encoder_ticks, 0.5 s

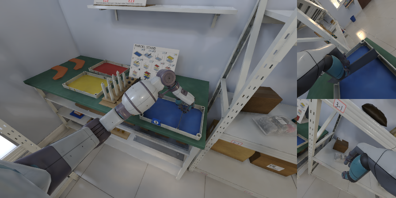R joints 35 81 18 118 78 -84 25, 589 -512 367, 1 1 -100, 100 0 1, 28, tips 21 34 153, 30 82 155, 6 82 155. L joints 66 23 -34 95 68 -81 -52, 743 17 68, 20 -8 -98, 0 100 -8, 0, tips 21 -47 152, 35 -64 155, 8 -66 154. Torso joints 451. Base. Head 23 42. Camera 208 32 595, 69 29 -67, 39 -92 0
2446,2968,2258,3388,2935,1089,2333,28,21,34,153,30,82,155,6,82,155,2802,2309,1664,3134,2825,1126,1457,0,21,-47,152,35,-64,155,8,-66,154,451,0,0,2048,2306,2526

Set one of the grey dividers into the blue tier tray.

2446,2968,2258,3388,2935,1089,2333,28,21,34,153,30,83,155,6,81,154,2795,2308,1662,3125,2825,1135,1449,0,25,-72,142,30,-50,148,7,-53,147,451,0,0,2048,2308,2526
